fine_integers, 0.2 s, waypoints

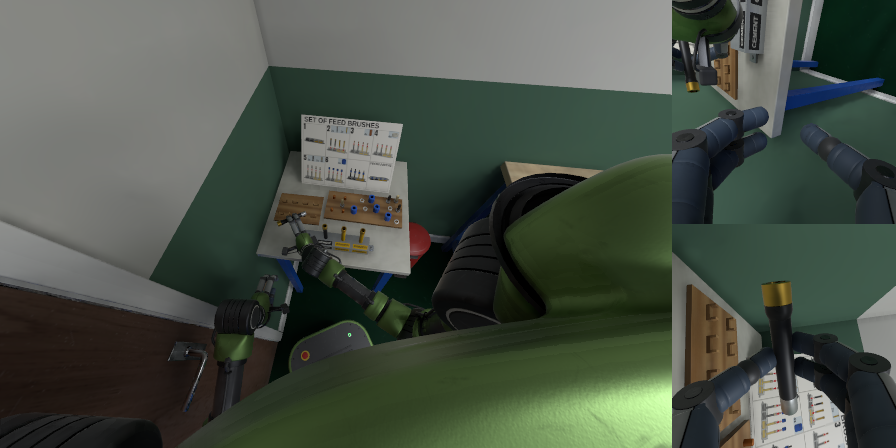R 561 -41 121, 100 10 0, 1 -5 100, 9, tips 0 -13 144, 12 13 147, -12 13 147. L 350 93 113, 67 -33 -66, -60 29 -75, 26, tips 0 22 145, 12 -21 147, -12 -21 147. Base. Head -22 60. Camera 93 -25 845, 46 -19 -86, -38 -92 0
56138,-4073,12055,12027,12603,13127,901,0,-1337,14423,1152,1273,14660,-1151,1277,14651,34995,9290,11337,-13423,21413,-9637,2573,0,2205,14525,1152,-2078,14657,-1152,-2078,14657,0,0,0,-3920,10441

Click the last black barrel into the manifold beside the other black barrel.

53737,-4171,12972,7697,14666,11870,0,0,1766,12623,1152,-1323,13299,-1152,-1510,13160,34932,9276,11361,-13420,21408,-9636,2595,0,2232,14532,1152,-2083,14698,-1151,-2083,14698,-43,-9,1,-3893,10421
